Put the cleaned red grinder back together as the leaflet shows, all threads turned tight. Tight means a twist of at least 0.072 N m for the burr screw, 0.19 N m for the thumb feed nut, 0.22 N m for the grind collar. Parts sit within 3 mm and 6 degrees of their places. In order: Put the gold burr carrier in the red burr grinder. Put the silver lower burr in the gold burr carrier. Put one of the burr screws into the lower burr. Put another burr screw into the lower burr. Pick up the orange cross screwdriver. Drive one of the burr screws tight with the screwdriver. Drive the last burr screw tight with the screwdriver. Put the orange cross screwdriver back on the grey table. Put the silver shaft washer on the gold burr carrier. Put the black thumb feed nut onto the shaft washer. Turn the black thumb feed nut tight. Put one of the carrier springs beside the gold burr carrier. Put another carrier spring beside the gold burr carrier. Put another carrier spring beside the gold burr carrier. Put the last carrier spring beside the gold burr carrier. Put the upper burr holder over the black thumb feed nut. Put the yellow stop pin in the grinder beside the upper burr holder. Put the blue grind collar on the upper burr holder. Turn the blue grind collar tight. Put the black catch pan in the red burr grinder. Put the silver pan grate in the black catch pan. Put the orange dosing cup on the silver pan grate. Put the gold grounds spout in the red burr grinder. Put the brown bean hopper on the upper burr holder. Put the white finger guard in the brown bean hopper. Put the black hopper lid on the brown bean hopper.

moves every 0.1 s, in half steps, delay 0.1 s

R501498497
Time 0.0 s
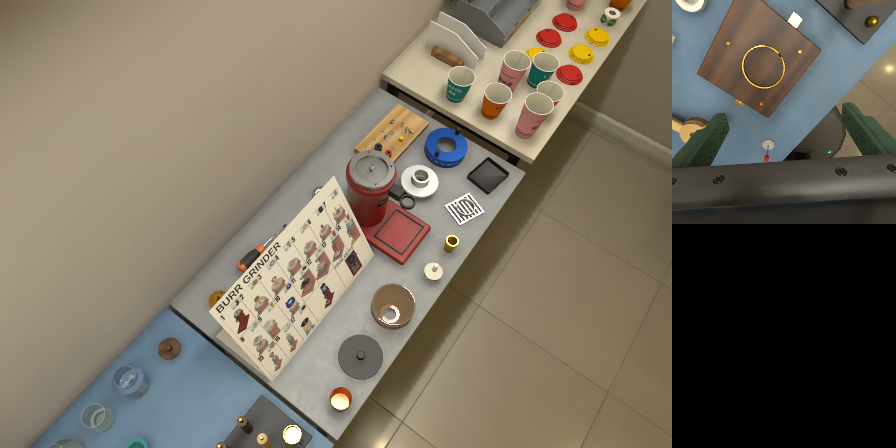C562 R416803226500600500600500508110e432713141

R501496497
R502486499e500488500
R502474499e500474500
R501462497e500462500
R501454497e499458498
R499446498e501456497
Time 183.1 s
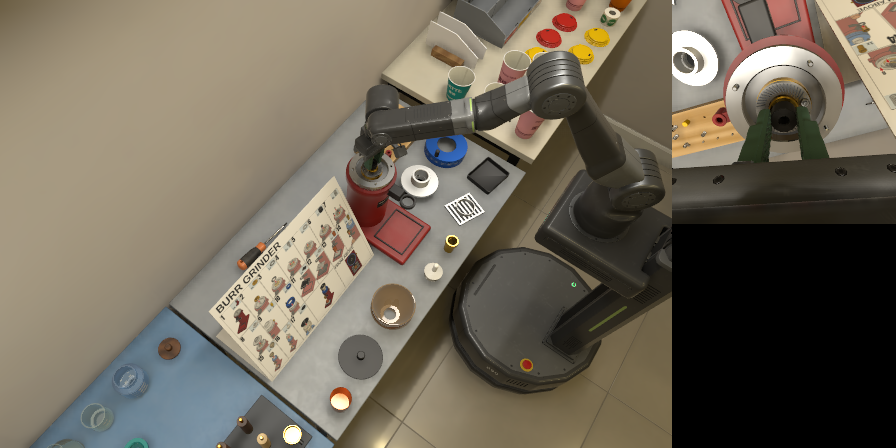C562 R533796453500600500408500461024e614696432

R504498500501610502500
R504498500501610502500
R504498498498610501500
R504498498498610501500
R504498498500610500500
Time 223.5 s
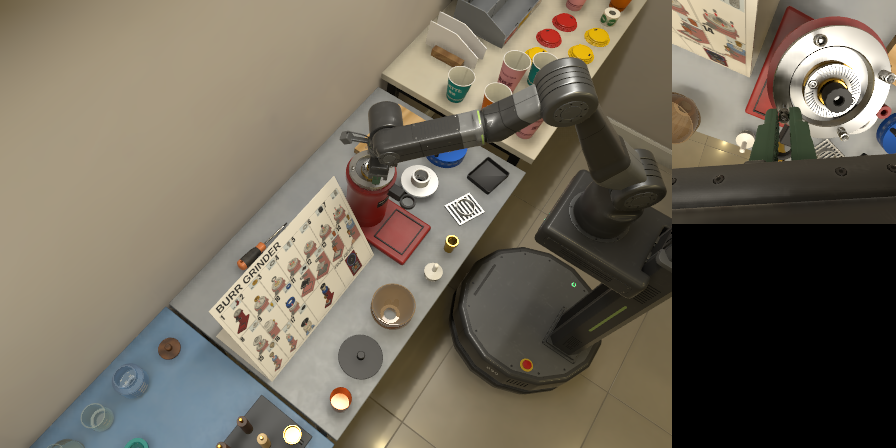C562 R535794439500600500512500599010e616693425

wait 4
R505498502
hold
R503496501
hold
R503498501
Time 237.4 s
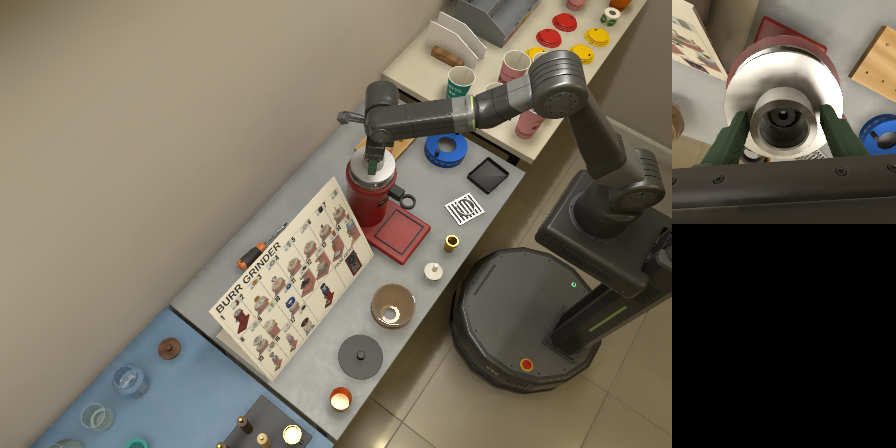C562 R533791453501600500513500599068e615694432

R502462499
R506456508501500502460
R514448522500502500500
R527456551500504500500
R540482585500506500500
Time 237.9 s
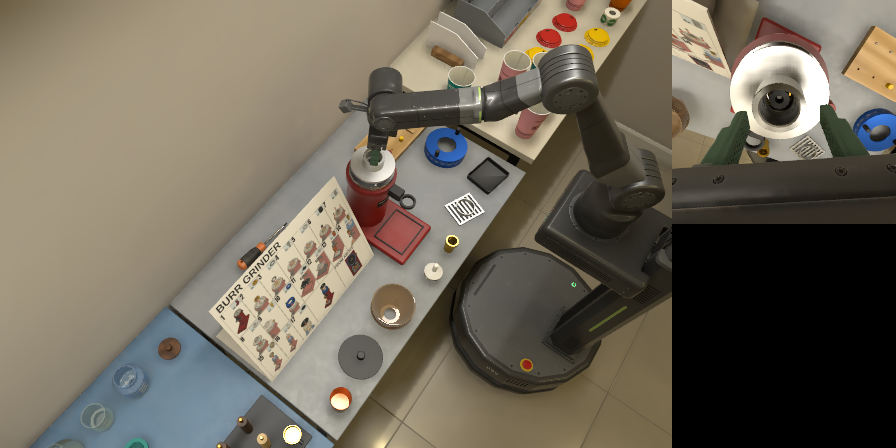C562 R535780456501600500513500599052e620690434

R550508605500508500500
R552532608500510500500
R551548602500510500500
R549558598500510500500
R548566597501508502500
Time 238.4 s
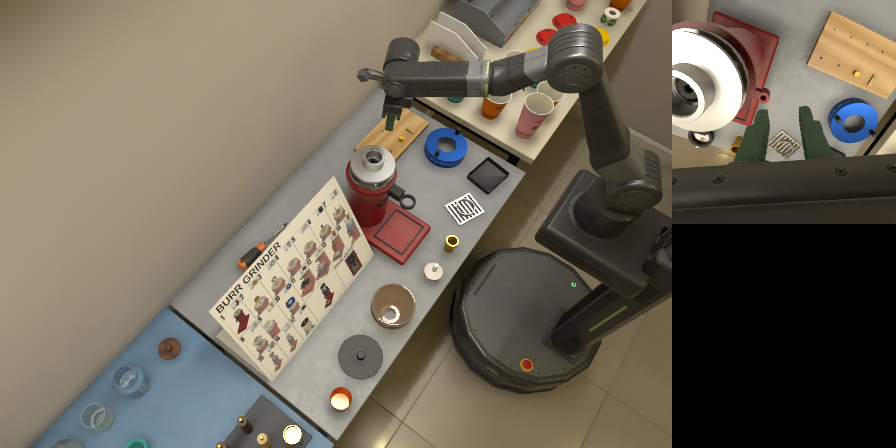C562 R548789485501600500522500598028e623690447

R547574593501508502500
R543578586500510500500
R540586581502510499500
R537592575502508499500
R534598568500508500500
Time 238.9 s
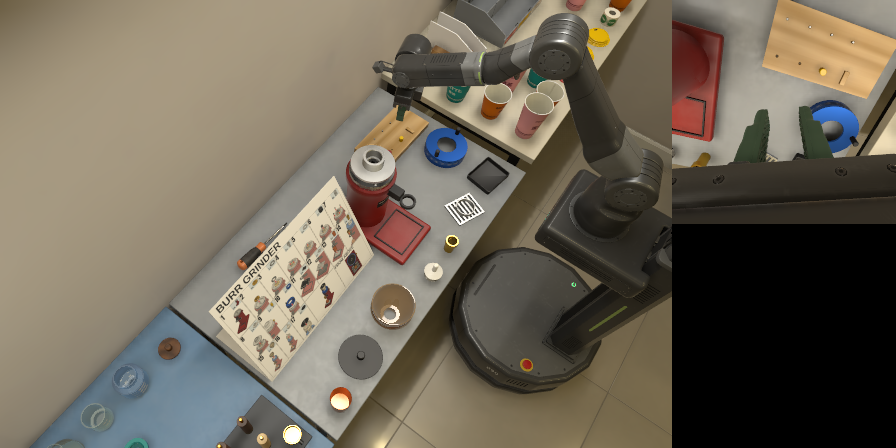C562 R558809506500600500529500596028e619699462

R528604558501508502500
R525610548501508502500
R519608535501506502500
R512602523501506502500
R508584511
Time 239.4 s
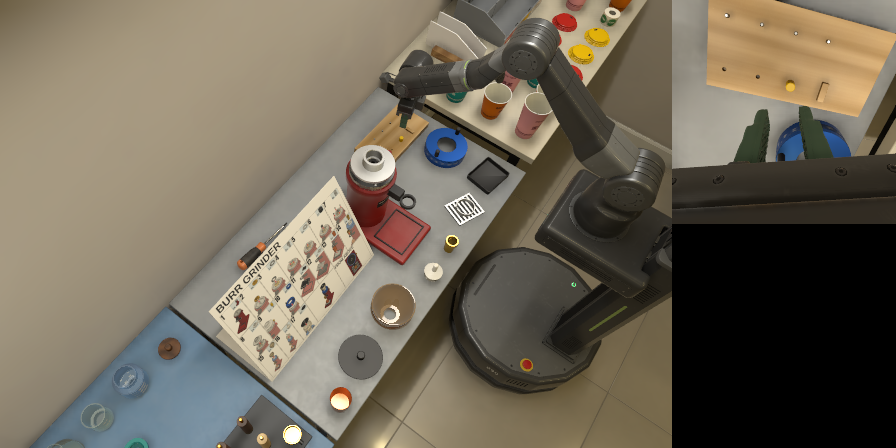C562 R564838520500600499536501593028e611715474

R504560503502502499500
R500534500
hold
hold
hold
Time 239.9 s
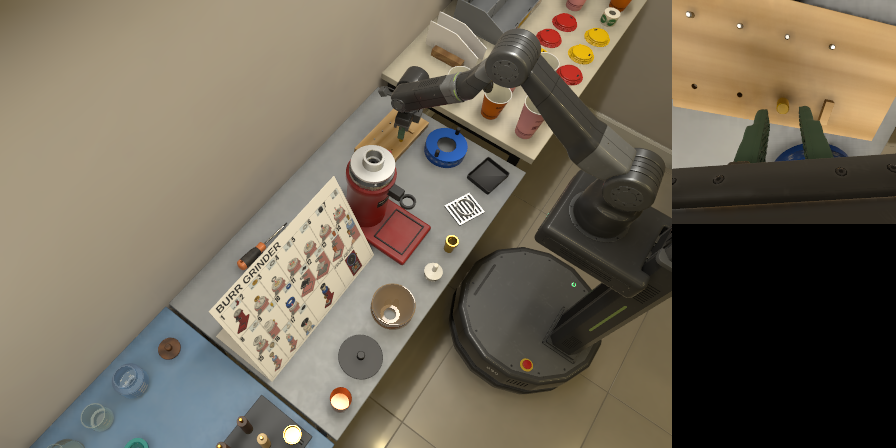C562 R565849521500600500537500593028e608722476

hold
hold
R501498497
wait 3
R502516499
R502532499
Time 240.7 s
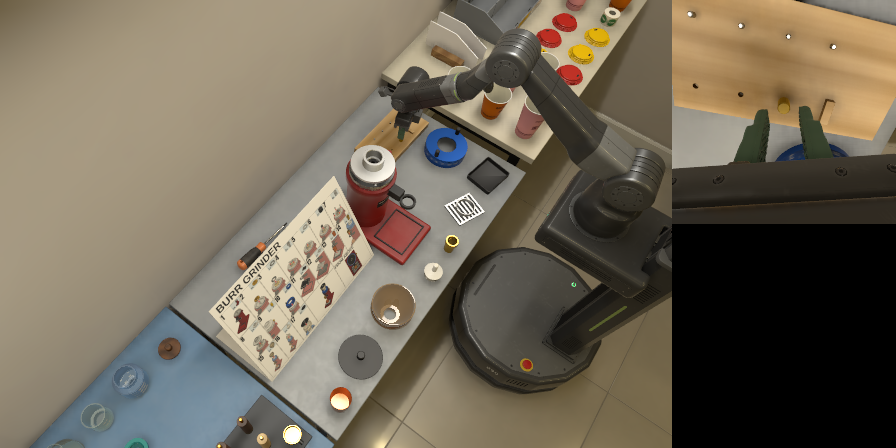C562 R564850520500600500537500593028e608722476

R502536499
R502526499
R502514499
hold
hold
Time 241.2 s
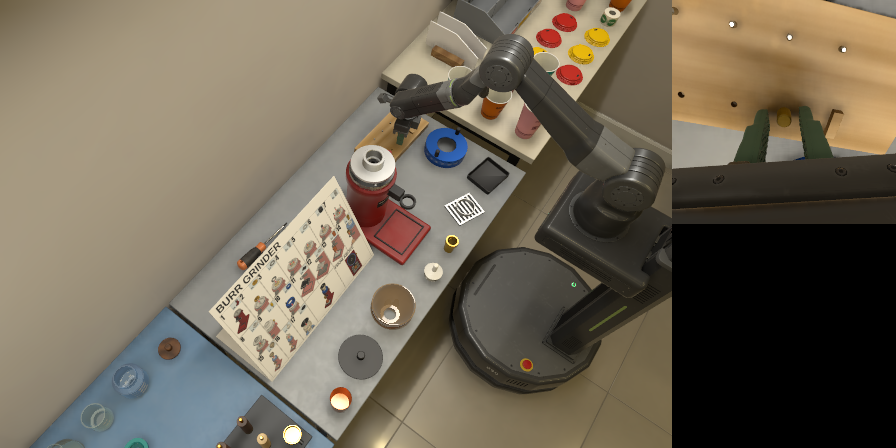C562 R565857520500600500537500593028e606727477

R502500499500500500472
hold
hold
hold
hold
hold
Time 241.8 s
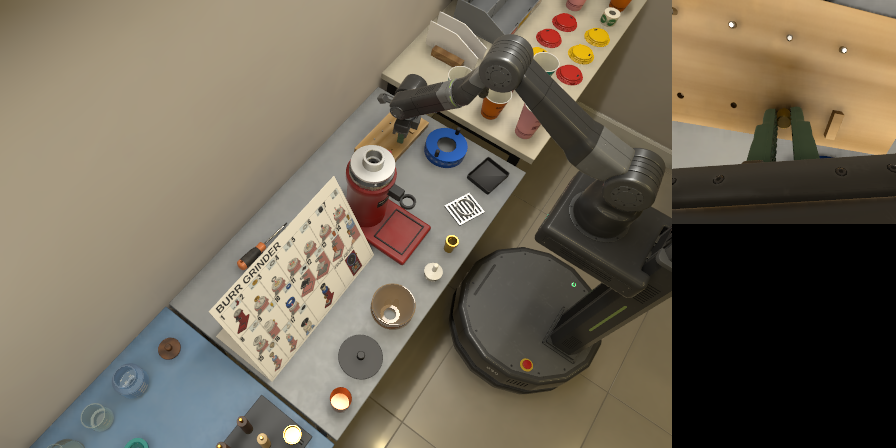C562 R565857520500600500537500593013e606727477

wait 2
R502476499
R501450497
R496430488501496502500
R493422474500492500500
R487416457500486500500
R481412442500482500500
